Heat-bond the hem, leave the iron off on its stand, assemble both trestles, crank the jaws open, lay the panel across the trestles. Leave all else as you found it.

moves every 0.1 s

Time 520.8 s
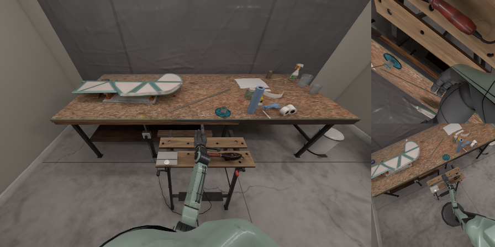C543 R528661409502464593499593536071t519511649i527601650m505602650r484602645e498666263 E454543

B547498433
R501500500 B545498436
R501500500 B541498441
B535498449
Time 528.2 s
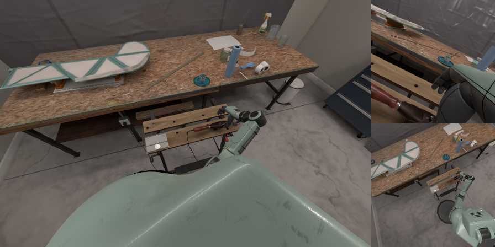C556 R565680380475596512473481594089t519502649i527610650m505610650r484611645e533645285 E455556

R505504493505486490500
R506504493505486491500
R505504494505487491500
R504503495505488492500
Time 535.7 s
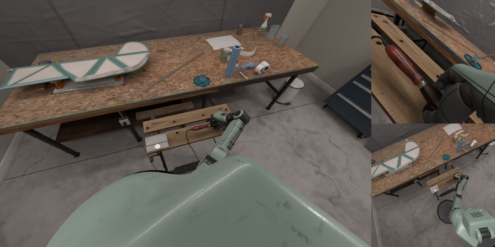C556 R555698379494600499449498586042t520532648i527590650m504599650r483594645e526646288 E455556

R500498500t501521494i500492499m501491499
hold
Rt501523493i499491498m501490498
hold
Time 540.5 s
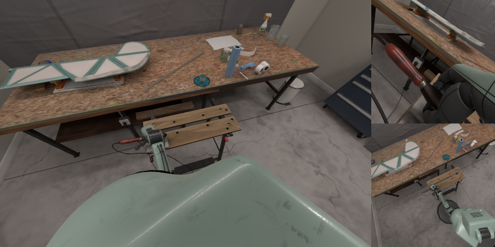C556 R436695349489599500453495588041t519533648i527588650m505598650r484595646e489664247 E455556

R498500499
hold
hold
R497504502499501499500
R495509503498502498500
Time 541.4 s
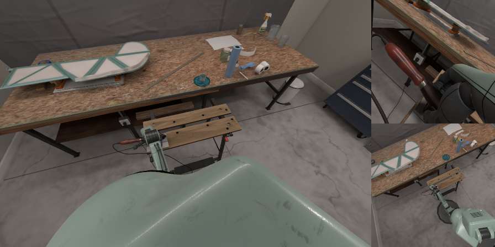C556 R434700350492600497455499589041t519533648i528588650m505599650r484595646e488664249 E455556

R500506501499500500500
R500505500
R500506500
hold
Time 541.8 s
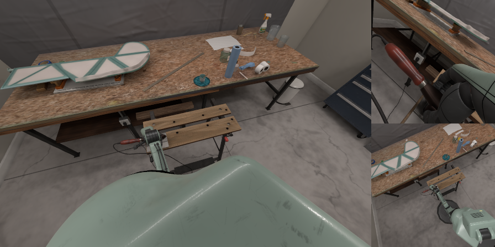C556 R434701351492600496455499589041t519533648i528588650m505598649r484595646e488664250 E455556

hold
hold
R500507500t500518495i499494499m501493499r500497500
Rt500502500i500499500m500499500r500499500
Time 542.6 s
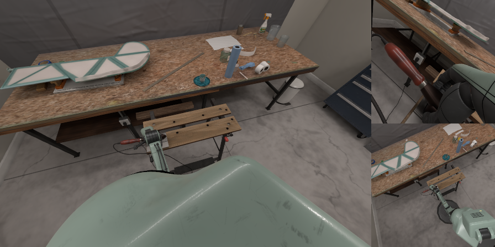C556 R434702351492600497455499589045t519529649i528589650m505597648r484596646e488664250 E455556

Rt500498500i500505500m500507502r500505500
Rt500488500i500508500m500513502r500508500
Rt500479500i500510500m500518502r500510500
Rt500481500i500511500m501522501r500510500
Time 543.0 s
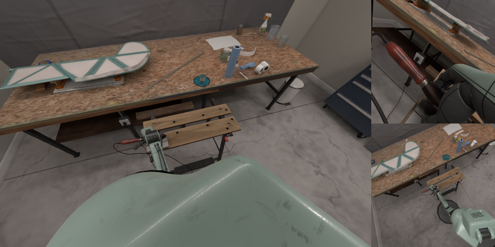C556 R434703351492600497455499589065t519518648i528595649m505610650r484604646e488664250 E455556

Rt500490500i500510500m500508499r500506500
Ri500512500m500498499r500501500
Ri500512500m500493500
Ri500513500m500494500r500498500
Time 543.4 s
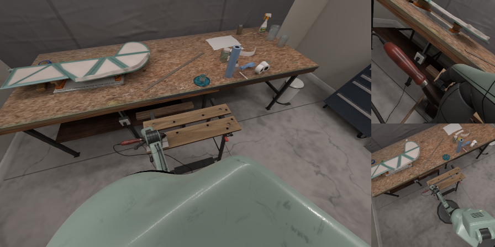C556 R434703350492600496455500589080t519508648i527599650m505615649r484609646e488664250 E455556

Ri500513500r500497500
Ri500512500m500497500r500497500
Ri501512499r500497500
Rm500497501
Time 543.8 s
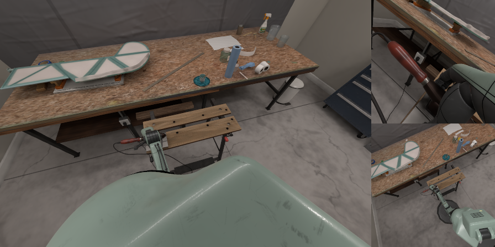C556 R434703350492600496455500589080t519508648i526603650m505612649r484606646e488664250 E455556

Rm500496501
Ri501512499
Rm500495500
Ri501513499
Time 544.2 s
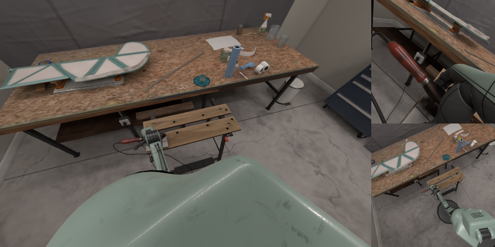C556 R434703350492600496455500589080t519508648i527603650m505612650r484605646e488664250 E455556

Ri502513499m500495500
Rm500495500
Ri502513499m500494500
hold
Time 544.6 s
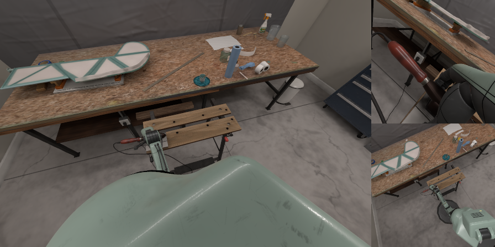C556 R434703350492600496455500589080t519508648i527603650m505611650r484605646e488664250 E455556

Ri501514498
Rm500493500
hold
hold
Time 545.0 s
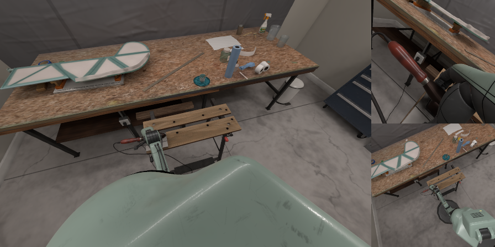C556 R434703350492600496455500589080t519508648i527604650m505611650r484605646e488664250 E455556

Ri501514499m501493500
hold
Ri501515499
Rm500493500
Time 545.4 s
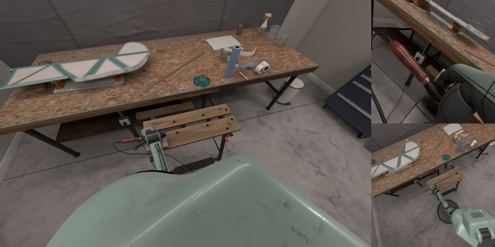C556 R434703350492600496454499589080t519508648i527605650m505610650r484605646e488664250 E455556

hold
Ri501513498
Rr500499499
hold
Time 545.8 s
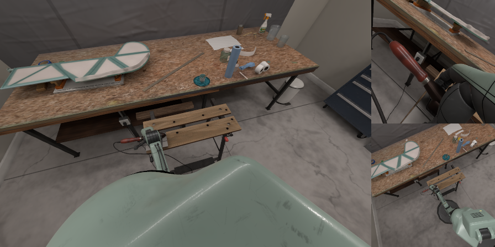C556 R434703350492600496454499589080t519508648i527605650m505609650r484605646e488664250 E455556

hold
Rm500494500r500499500
hold
R500502500
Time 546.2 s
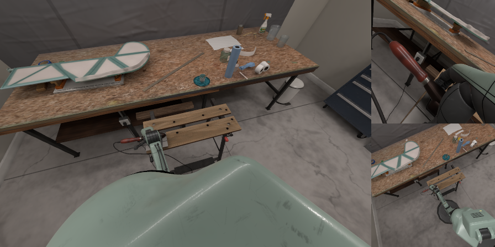C556 R434703350492600496454499589080t519508648i527605650m505609650r484605645e488664250 E455556

hold
hold
hold
Rr500499501
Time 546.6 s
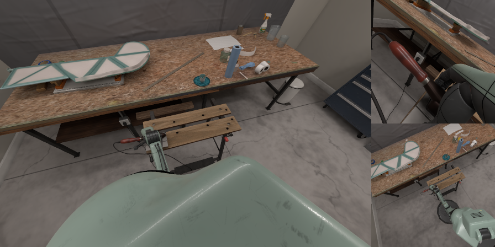C556 R434703350492600496454499589080t519508648i527605650m505609650r484605645e488664250 E455556

hold
hold
Ri500513498
hold
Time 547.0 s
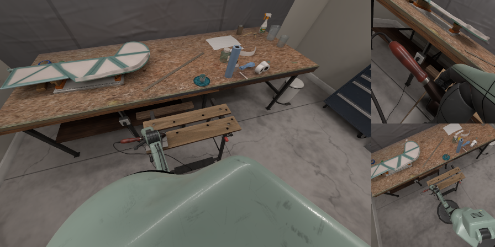C556 R434703350492600496454499589080t519508648i527605650m505609650r484605646e488664250 E455556

hold
hold
hold
Rr501499499
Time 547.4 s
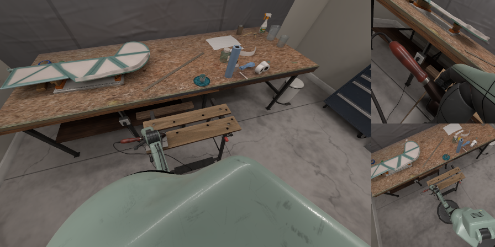C556 R434702351491600497454499589083t519508648i527612649m505608650r484604646e488664250 E455556

Ri500499500m500496500
Ri500489501m500499500r500501500
Ri500489501
Ri500493501m500500501
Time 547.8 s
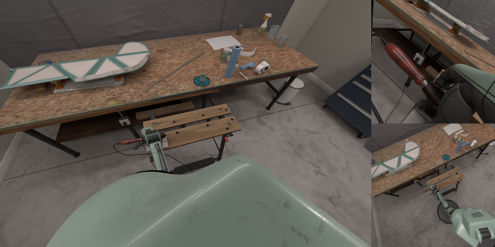C556 R434702351491600497454499589079t519508648i527607649m506606649r484605646e488664250 E455556

Rm500501501
hold
Ri500497500m499502501
Rm499503501
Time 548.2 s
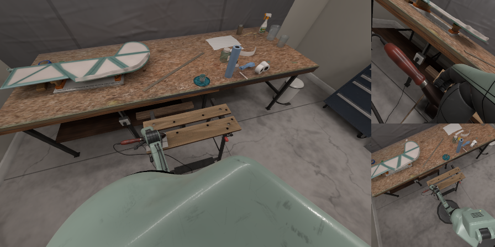C556 R434702351491600497455499589079t519508648i527606650m506606650r484605646e488664250 E455556

Ri500497500
Rm499504500
hold
hold
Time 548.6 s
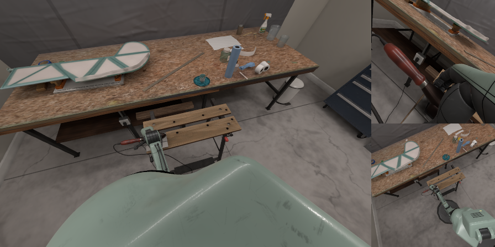C556 R434702351491600497455499589080t519508648i527604650m504610650r484605646e488664250 E455556

Rm501500500
Ri499498501m501498500
Rm501497500
Rm500497500
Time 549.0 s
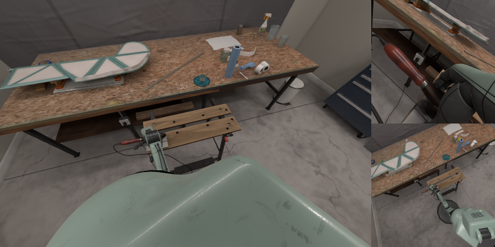C556 R434702351491600497455498589079t519508648i527604650m505609650r484605646e488664250 E455556

Rm500497500
hold
Ri500498500m500498500
Rm500498500
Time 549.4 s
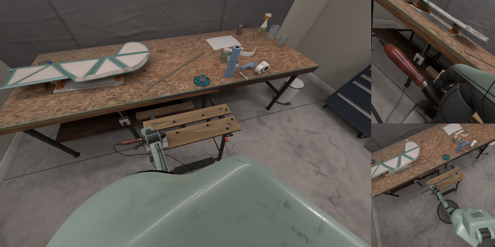C556 R434702351491600497454498589078t519508648i527604650m505607650r484605646e488664250 E455556

R501503498t500499500i500500499m500499500r500501500
R501497499499500499500i500501500m499500500
R501490499501500500500t500497500i500502500m500501500r500502500
R501484500502501501500i500503500m500502500r500502500
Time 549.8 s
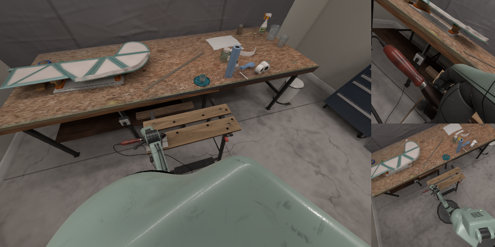C556 R434700350491600498454498589080t519507649i527605650m505607650r484606646e488664249 E455556

R502483500502501501500m500501500
R503483500503500501500t500498500i500503500m500502500r500503500
R505482497504499501500m500501500r500502500
R511478490506499502500
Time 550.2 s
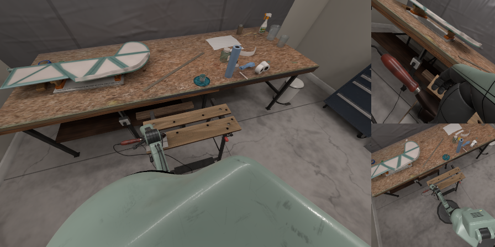C556 R435692350489599503455493589085t519504649i527608650m505609650r484609646e489664247 E455556

R518474483508498502500
R522471480510498502500
R523471479510498501500
R523472480509498501500
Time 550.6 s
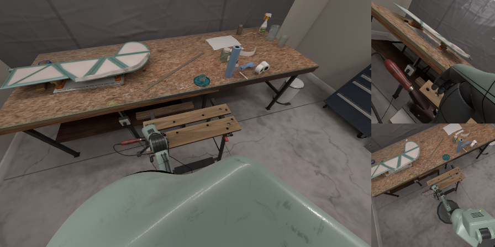C556 R444680343486598517453479585085t519504649i527608650m505609650r484609646e493664234 E455556

R521475482509498501500
R516481486506498501500
R510489491503499501500
R504496496502499500500
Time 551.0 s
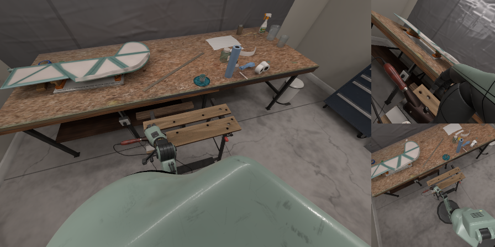C556 R451671337484595526451469582085t519504649i527608650m505609650r484609646e494663224 E455556

R501499500
hold
hold
hold
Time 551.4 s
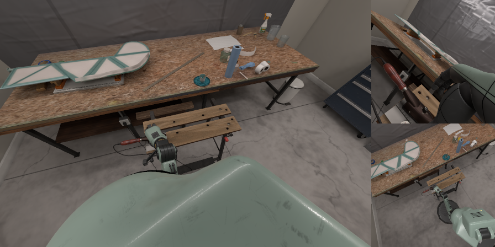C556 R451671337484595527451469581085t519504649i527608650m505609650r484609646e495663223 E455556

hold
hold
hold
hold
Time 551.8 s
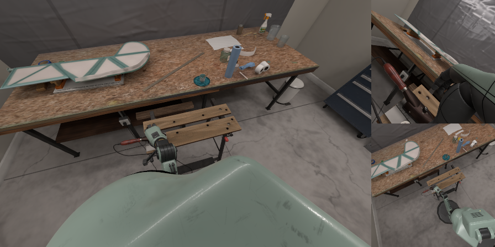C556 R451671337484595527451469581085t519504649i527608650m505609650r484609646e495663224 E455556

hold
hold
hold
hold
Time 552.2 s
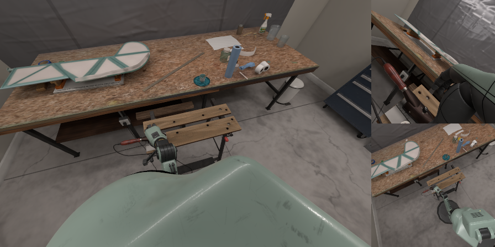C556 R451671337484595527451469581085t519504649i527608650m505609650r484609646e495663224 E455556

hold
hold
hold
hold
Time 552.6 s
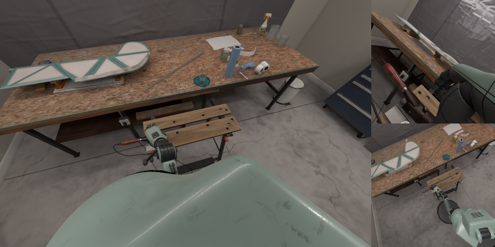C556 R451671337484595527451469581085t519504649i527608650m505609650r484609646e495663224 E455556

done
